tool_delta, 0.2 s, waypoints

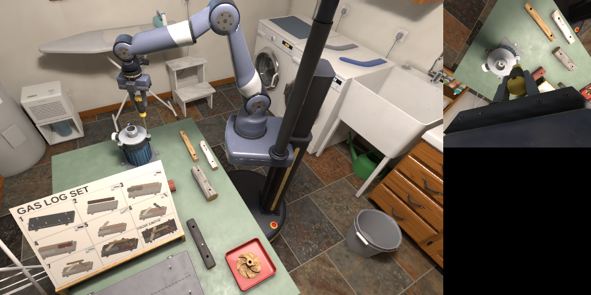R -302 591 773, 0 100 0, 100 0 -7, 31. Base. Camera 1724, 3 74 68, 100 -5 0

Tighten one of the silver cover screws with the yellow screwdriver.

R499499500500500441491 B500500500
